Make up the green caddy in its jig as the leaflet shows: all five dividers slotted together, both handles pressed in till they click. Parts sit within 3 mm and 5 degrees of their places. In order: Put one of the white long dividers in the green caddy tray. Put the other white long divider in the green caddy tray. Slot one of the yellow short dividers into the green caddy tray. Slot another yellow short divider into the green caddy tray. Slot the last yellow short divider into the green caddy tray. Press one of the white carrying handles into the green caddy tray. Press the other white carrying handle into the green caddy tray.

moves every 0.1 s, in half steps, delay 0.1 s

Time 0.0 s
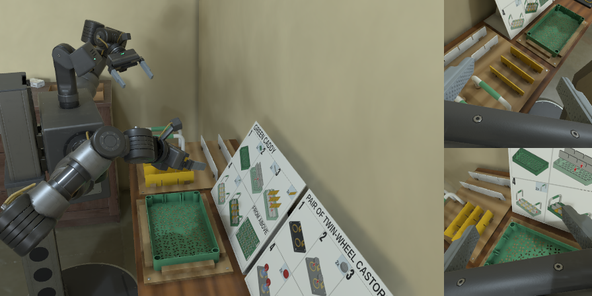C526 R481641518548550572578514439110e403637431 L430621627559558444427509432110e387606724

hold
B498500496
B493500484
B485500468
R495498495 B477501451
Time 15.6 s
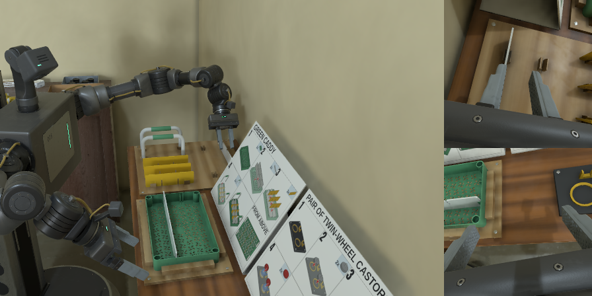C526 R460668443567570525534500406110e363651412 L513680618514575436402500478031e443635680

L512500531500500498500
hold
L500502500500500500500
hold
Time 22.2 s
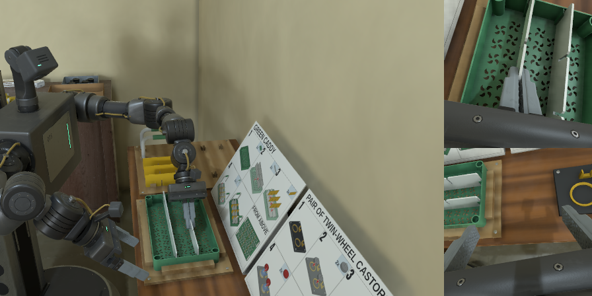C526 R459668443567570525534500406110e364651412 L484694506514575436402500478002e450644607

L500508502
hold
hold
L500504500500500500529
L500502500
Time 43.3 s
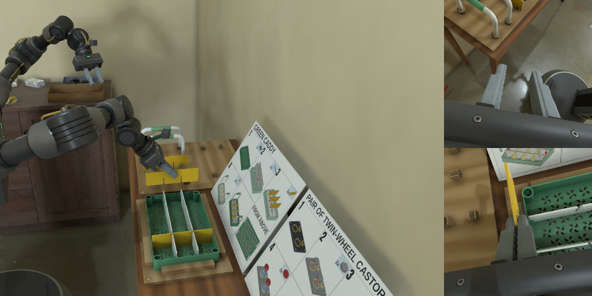C526 R470678551563577515522500403002e412611480 L378640676545570444422500438031e291622721

R526502379e465534391
R524500380e461534398
R523500384e460538406
R520500402e464532425
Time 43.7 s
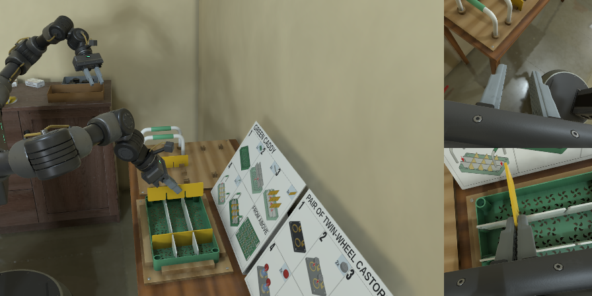C526 R475678525562577514522500403002e405617461 L378640676545570444422500438031e291622721

R517500426e472524447
R511500455
R504500480
hold
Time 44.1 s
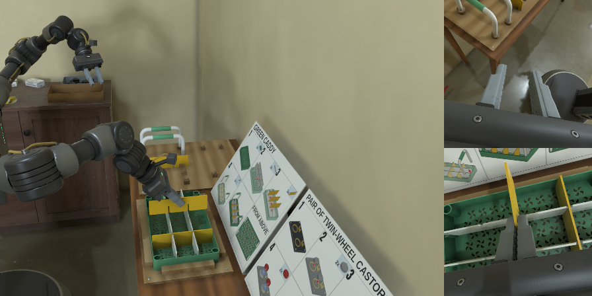C526 R478678515562577515522500403002e401621454 L378640676545570444422500438031e291622721

hold
hold
R500512500
R500526500
R500534500
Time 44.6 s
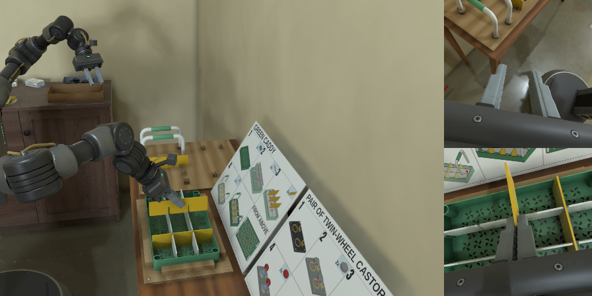C526 R478679515562577514522500402002e402622454 L378640676545570444422500438031e291622721

R500532500502500500500
R500528500
R500528500
R500528500
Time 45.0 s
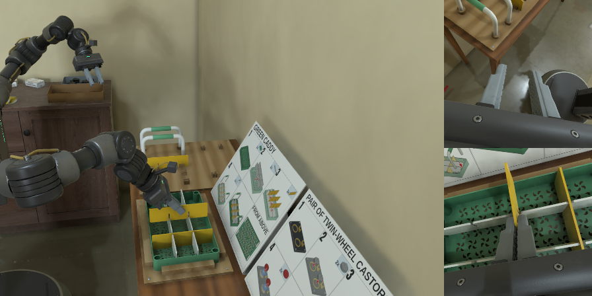C526 R478685515562577515522501402002e402625453 L378640676545570444422500438031e291622721

R500528500
R500528500
R500528500
R500526500
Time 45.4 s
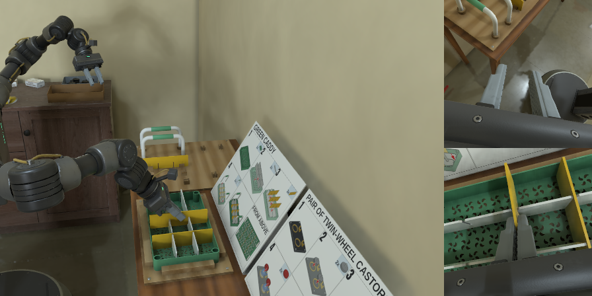C526 R478691515562577515522501402002e403627453 L378640676545570444422500438031e291622721

R498524500
R500514500
hold
hold
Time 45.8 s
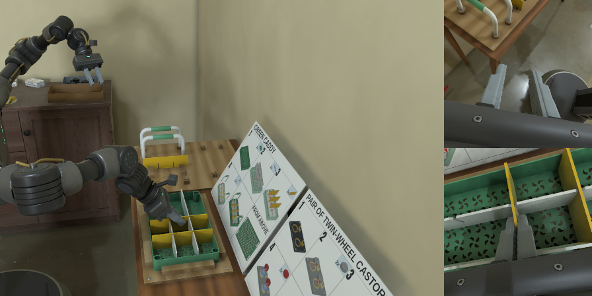C526 R478694515562577515522501403002e404629453 L378640676545570444422500438031e291622721

hold
R500504500500500500525
R500502500
hold
R500496500
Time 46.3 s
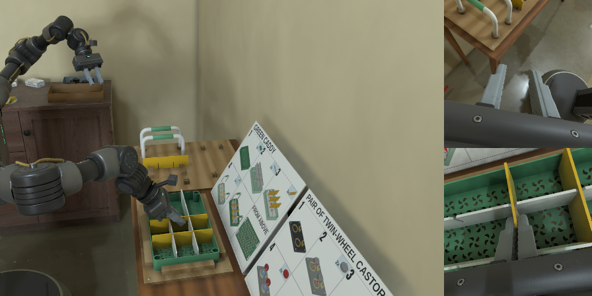C526 R478694515562577515522501403018e404629453 L378640676545570444422500438031e291622721

R500478500
R500458502
R498432510e496460511
R495420524
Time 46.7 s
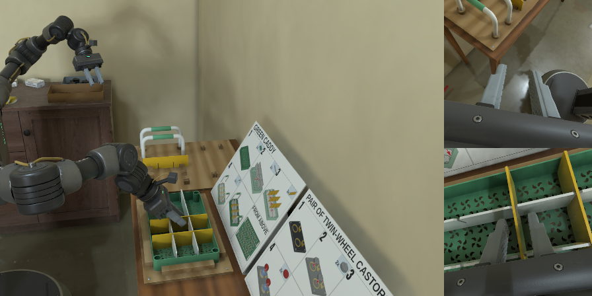C526 R478690515562577515522501403027e403626453 L378640676545570444422500438031e291622721

R489434557
R479464594
R474490617
R475498624e542458604
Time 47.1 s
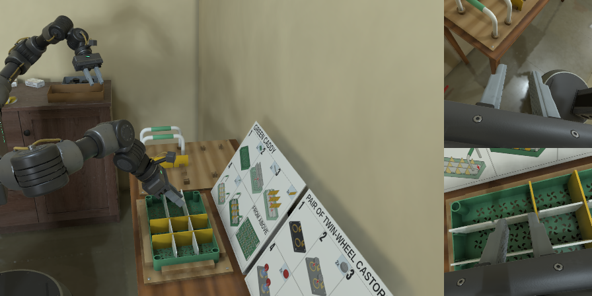C526 R475679527562577515522501403027e407617464 L378640676545570444422500438031e291622721

R475500624e537460611
R473500623e532464617
R471502623e527472618
R473502623
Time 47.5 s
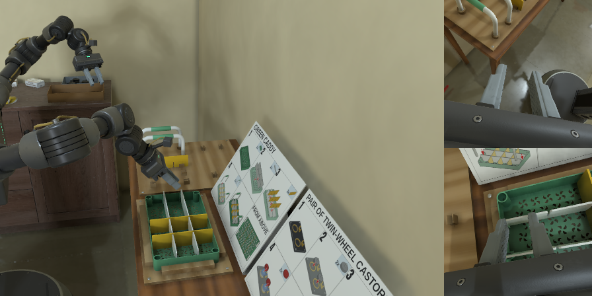C526 R470679550562577515522501402027e414610486 L378640676545570444422500438031e291622721

R473502623
R473502623
R473500625
R473500625e495490627
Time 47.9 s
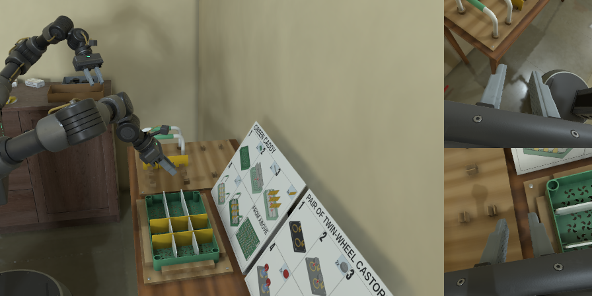C526 R465680574562577515522501402027e416608509 L378640676545570444422500438031e291622721

R473500623e487492626
R474500621
R474500619
R476500611
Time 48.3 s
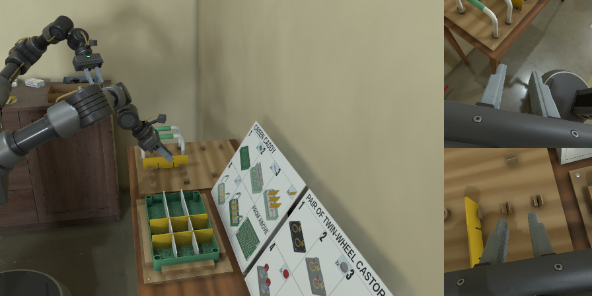C526 R460680597562577515522501402027e413607533 L378640676545570444422500438031e291622721

R480502588
R485500564
R494500531
R498498512
